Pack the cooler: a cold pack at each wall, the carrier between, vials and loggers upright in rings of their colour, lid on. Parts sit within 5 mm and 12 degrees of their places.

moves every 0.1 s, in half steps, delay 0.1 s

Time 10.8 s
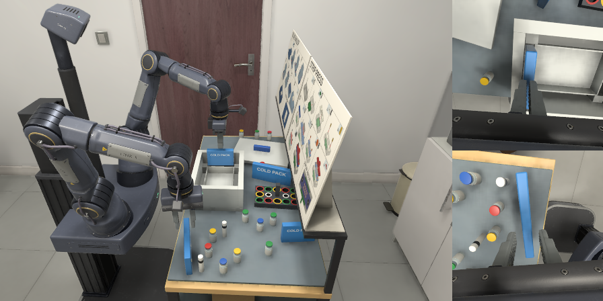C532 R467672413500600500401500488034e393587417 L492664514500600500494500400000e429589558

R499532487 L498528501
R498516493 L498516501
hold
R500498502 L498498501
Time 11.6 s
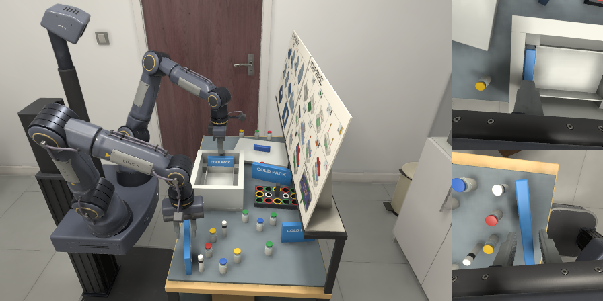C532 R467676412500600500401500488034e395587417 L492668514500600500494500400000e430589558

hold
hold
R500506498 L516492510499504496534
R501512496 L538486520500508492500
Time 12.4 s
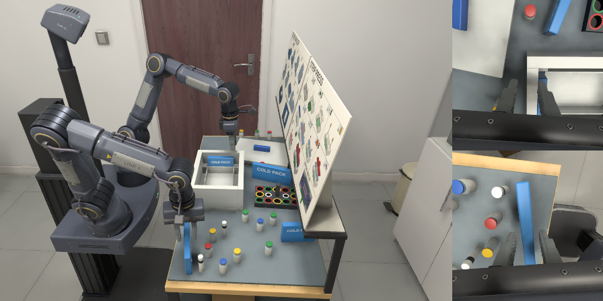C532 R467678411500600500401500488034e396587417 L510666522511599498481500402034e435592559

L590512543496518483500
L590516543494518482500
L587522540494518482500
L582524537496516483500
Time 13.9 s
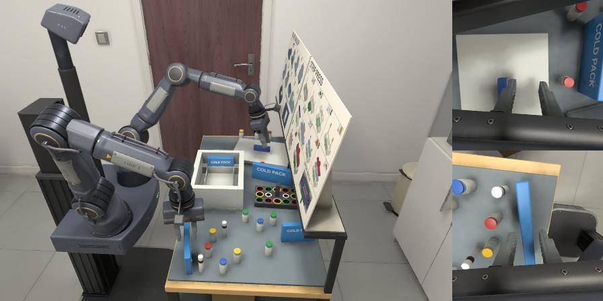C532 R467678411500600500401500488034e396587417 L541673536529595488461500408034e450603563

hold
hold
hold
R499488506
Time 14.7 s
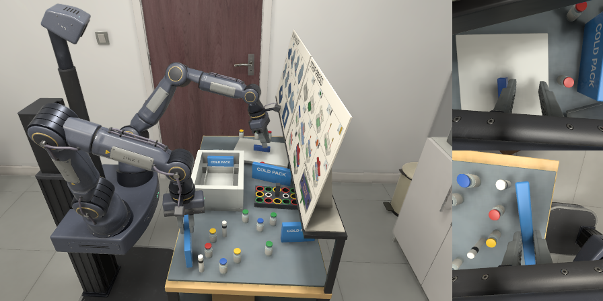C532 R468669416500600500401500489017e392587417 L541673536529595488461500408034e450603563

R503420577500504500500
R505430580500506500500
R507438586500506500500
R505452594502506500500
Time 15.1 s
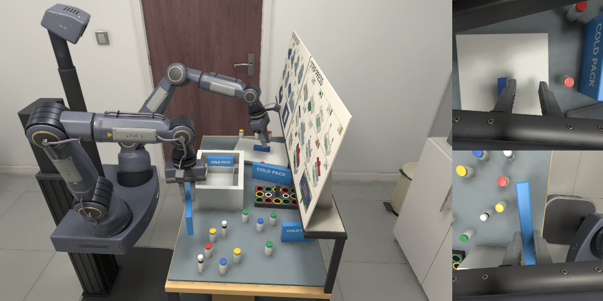C532 R469653433500600499400500493017e393586418 L541673536529595488461500408034e450603563

R505466602502506500500
R507478605500506500500
R506490607500508500500
R506496609500508500500
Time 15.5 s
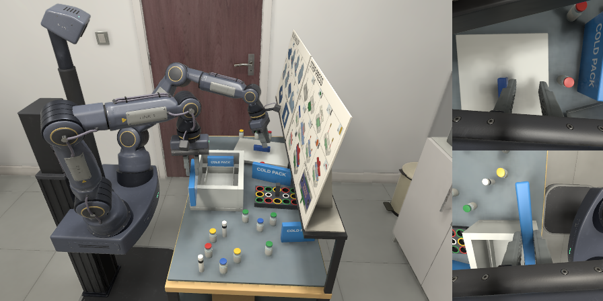C532 R471647455500600499400500498017e402586422 L541673536529595488461500408034e450603563

R506498607500508500500 L498498500
R506500607500506498500
R507504605502506499500
R505510588502506500500
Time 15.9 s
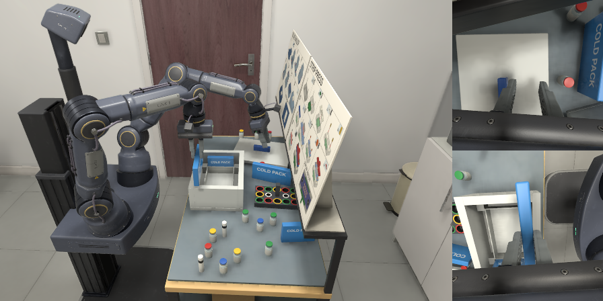C532 R473647479500600499400500504017e413587431 L541673536529595488461500408034e450603563

R502520565500504500500
R501520535
R499510512
hold
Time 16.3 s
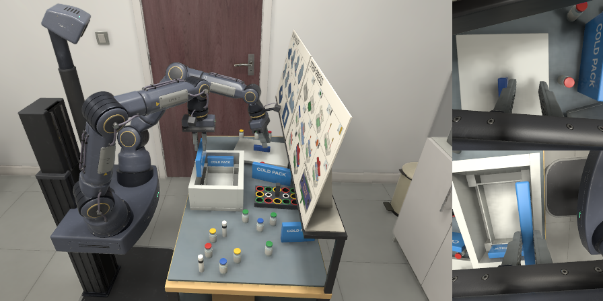C532 R474650491500600499400500506017e418588437 L541673536529595488461500408034e450603563

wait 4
R499498498
hold
R499498498
hold
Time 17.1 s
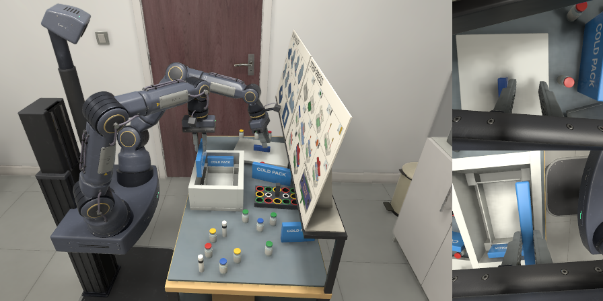C532 R474651490500600499400500506017e418588436 L541673536529595488461500408034e450603563

hold
R497520497502502500500
R495542497
R493554496
R492554498
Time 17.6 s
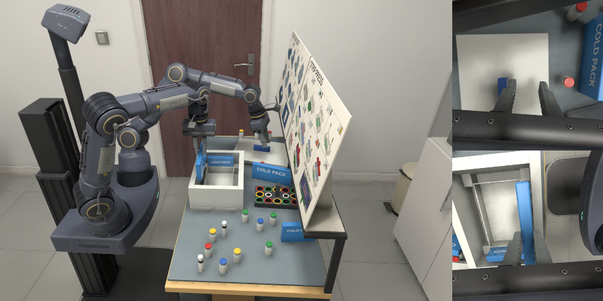C532 R474657490499600500400500507017e419588436 L541673536529595488461500408034e450603563

R494546499
R498536500
R498528500
R498526500
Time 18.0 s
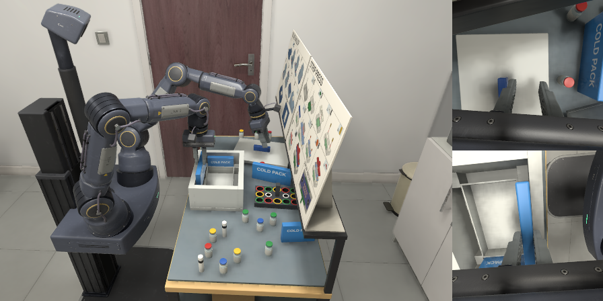C532 R473666490500600500400500507017e420588436 L541673536529595488461500408034e450603563

R498514500
hold
hold
R498498500500500500510
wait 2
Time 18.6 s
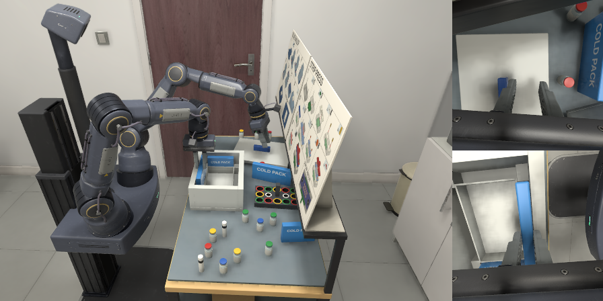C532 R473669490499600500400499507017e421589437 L541673536529595488461500408034e450603563

hold
hold
hold
R502492492498496500500 L498498493
R511478482494490499500 L497496481
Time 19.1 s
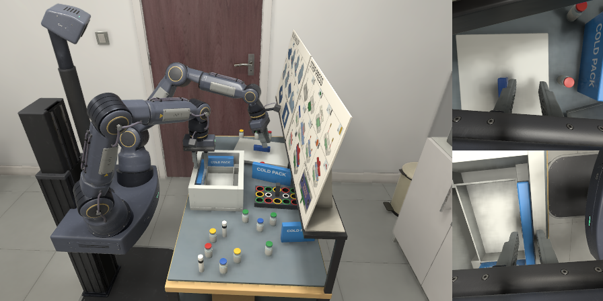C532 R474669490499600500400499507027e421589436 L541673536529595488461500408034e450603563

R524472469492482500500 L497496464
R533478457488472499500 L495494447
R539488450484468498500 L495496437
R539494450484468498500 L495496431
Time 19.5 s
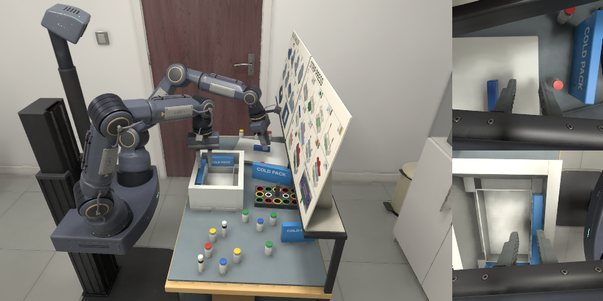C532 R480664482501600492400500490027e422589436 L541673527529595488461500408034e451603558

R542496449484466496500 L493496428
R542496449485466494500e516508487 L493498428
R541496450485468494500e514508487 L494500433
R544496449485468494500 L496502435500500502500
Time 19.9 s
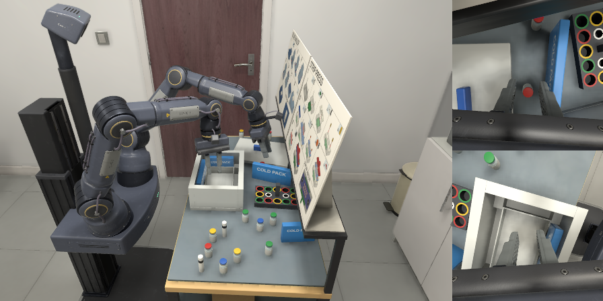C532 R489664471507598482406500466027e425591434 L540673512529595488461500408034e453603550

R543496451485468492500 L495500447
R543498451486466490500 L495500462
R543498451488466491500 L496500476
R543496453488466491500
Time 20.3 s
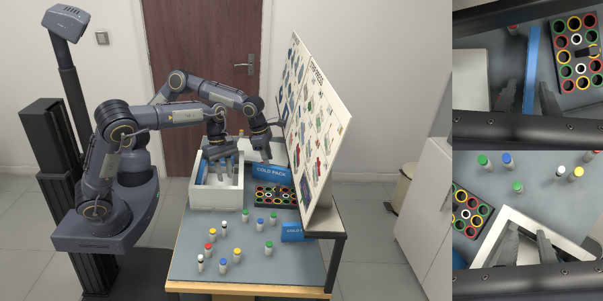C532 R499663460518595474418500443027e425592431 L539673501528595488461500408034e454605545

R545496453488468489500
R545498453489468487500
R545500453489466487500
R545502453491466487500
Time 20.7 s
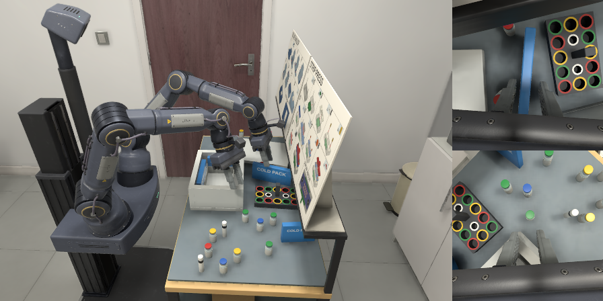C532 R509663450532591473434500425027e424592427 L539673501528595488461500408034e454605545

R544504455491468487500
R544508455491468485500
R544512457494468484500
R544514457494466484500
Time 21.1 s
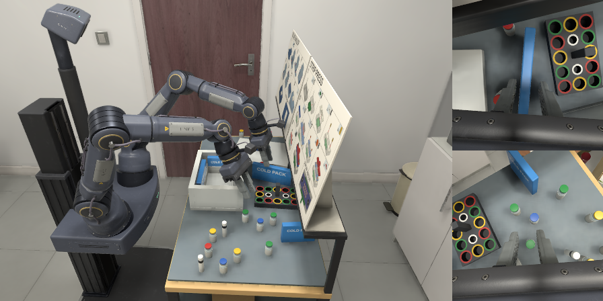C532 R519665440547585476455500411027e423593422 L539673501528595488461500408034e454605545

R544518457496466484500
R541520459496468484500
R544522457496468484500
R543524461498468485500
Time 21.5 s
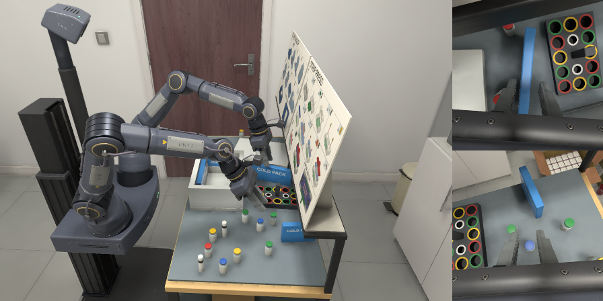C532 R529669430561578487479500402027e423595416 L539673501528595488461500408034e454605545

R540524463500468485500
R535518467500472485500
R522512477500480490500
R509504490
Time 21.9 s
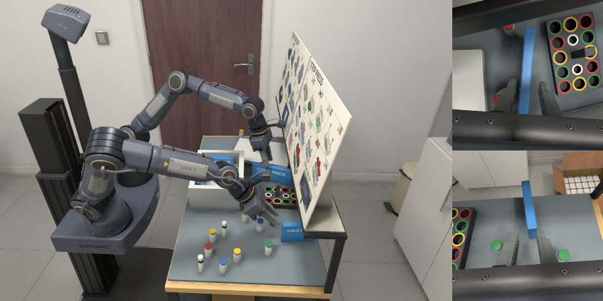C532 R537674422570572501501500400027e426601407 L539673501528595488461500408034e454605545

hold
hold
hold
hold
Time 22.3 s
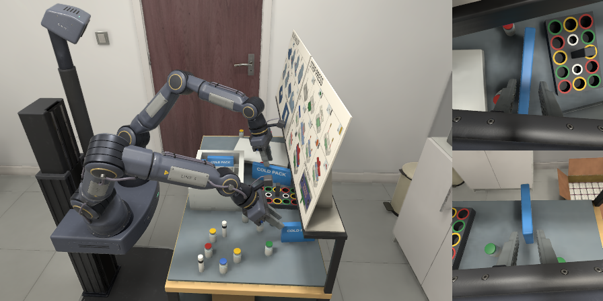C532 R538675422570571503503501400027e426602407 L539673501528595488461500408034e454605545

hold
R497498503
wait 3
L508508502
L516518500500500498500
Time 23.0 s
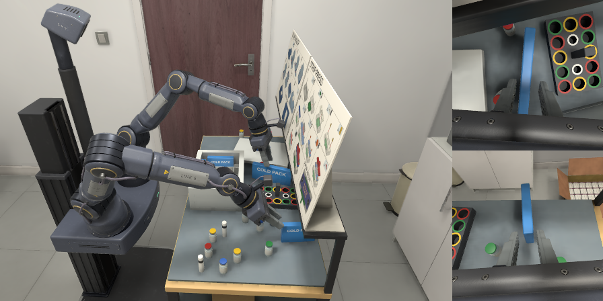C532 R538675422570571502503501400027e426602407 L539673501528595488461500408034e455605545

L517520498
L513516497
L506510500
hold
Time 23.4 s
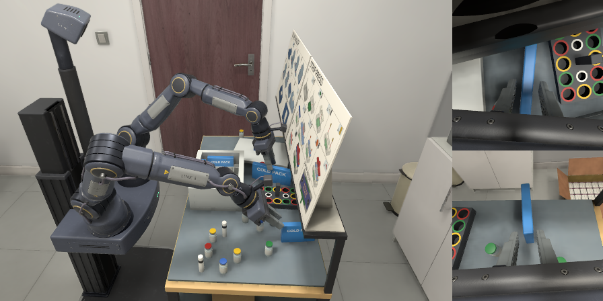C532 R538675422570571502503501400027e426602407 L543678500528595488461500408034e458608543

hold
hold
L498498500500500500466
hold
hold
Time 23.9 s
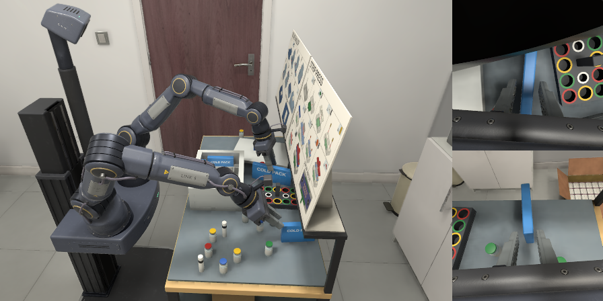C532 R538675422570571502503501400027e426602407 L543678500529595488461500408034e458608543

hold
hold
hold
L496486501498502500500
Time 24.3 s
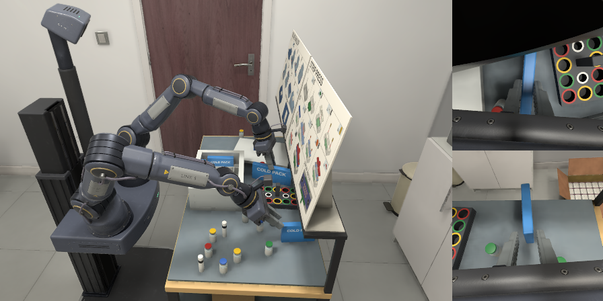C532 R538675422570571502503501400027e426602407 L543678500528595488461500408017e458608543

L492462500498508500500
L483434496500516500500
L471410491500524500500
L466402489500530500500
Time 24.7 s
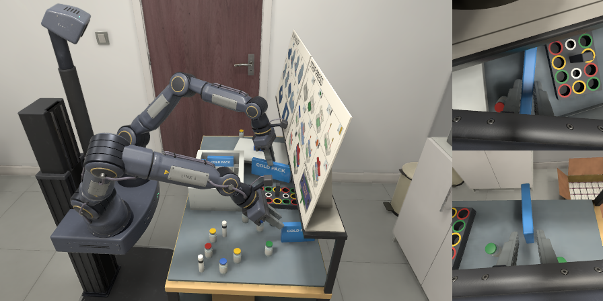C532 R538675422570571502503501400027e426602407 L540668499527595486453500412017e455605545

L462404488500534500500
L462424486500536500500
L462446486500536500500
L462466488500536500500
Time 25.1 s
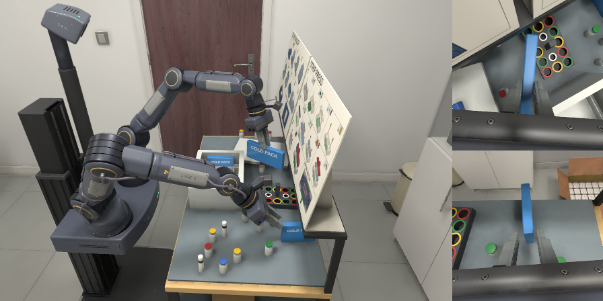C532 R538675422570571503503501400027e426602407 L533650496523595479432500427017e451602547

L462480488500536500500
L460490488500536500500
L458494487500536500500
L460496488498536500500
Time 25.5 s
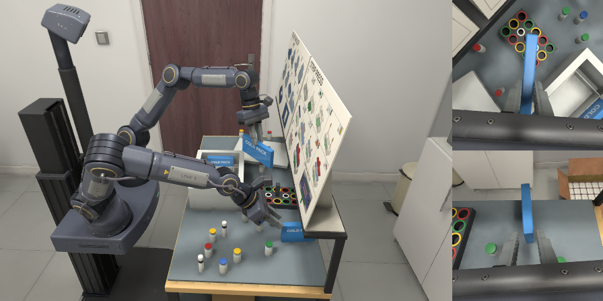C532 R538675422570571503503501400027e426602407 L526647494517595474417500445017e449600549

L461500490500536500500
L459502490500536500500
L460504488500536500500
L459506490500536500500
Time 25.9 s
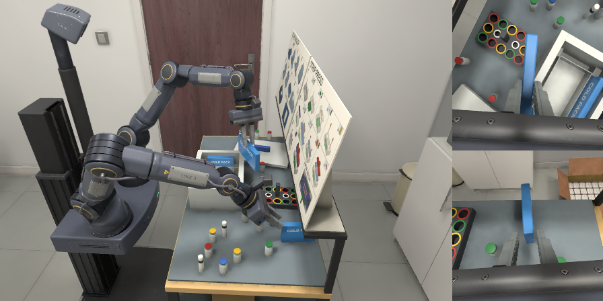C532 R538675422570571503503501400027e426602407 L516647491508595470404500473017e447599553

L459506490500536500500
L461508490500534500500
L465512491500532500500
L475510494500522502500
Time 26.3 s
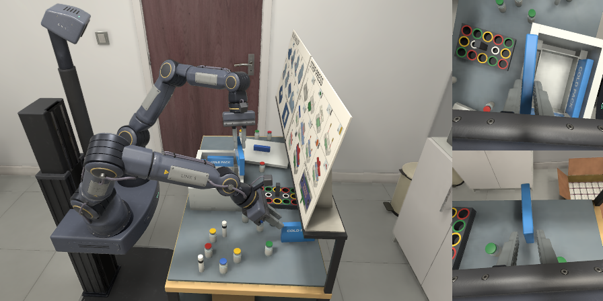C532 R538675422570571503503501400027e426602407 L508649488501595469400500499017e446598555

L486504499500510502500
L496500501500502500500
hold
hold
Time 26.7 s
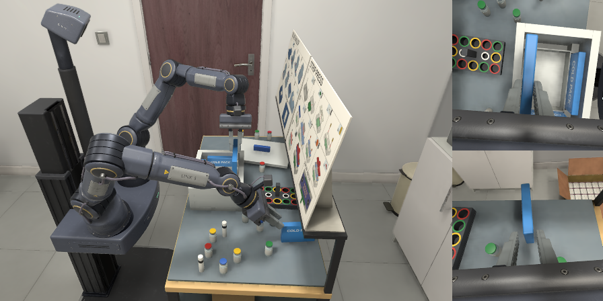C532 R538675422570571502503501400027e426602407 L506650487498595469400500507017e446599555

R514500501498500500507 L500520502
R533502502 L499542504500500498500
R545506503500502500500 L503554505
R547506501 L503554503
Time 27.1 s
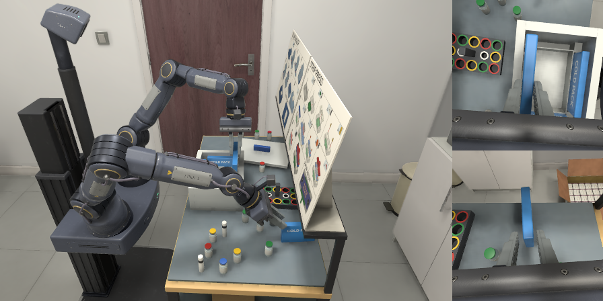C532 R543675422570571502503500400031e431605407 L506656488498595469400500507017e447599556

R539504501 L502546500
R533502502 L498534501
R526500502 L498526501
R522502501e521522497 L498522501
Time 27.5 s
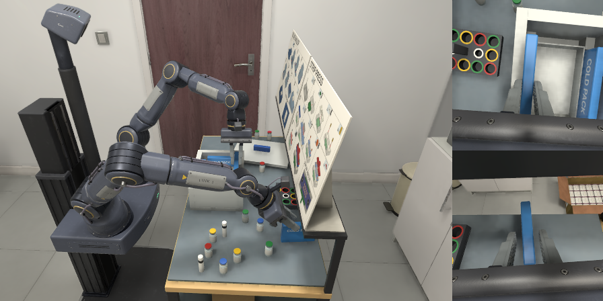C532 R551677422570571502502500400034e437609408 L507665488498595469400500507017e448600557

R512500501e513516497 L498512501
Re506508500
hold
hold
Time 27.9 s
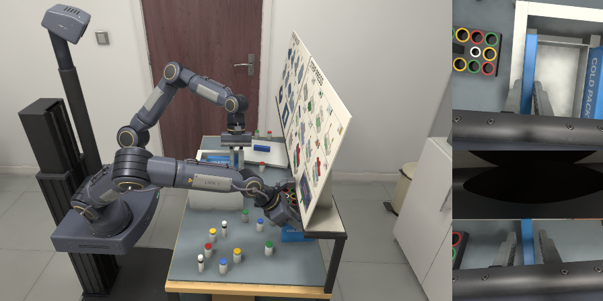C532 R554677422570571502502500400034e439611407 L507669488498595469400500507017e449601557

R500498502500500500466 L498500500500500500510
hold
hold
R498498500
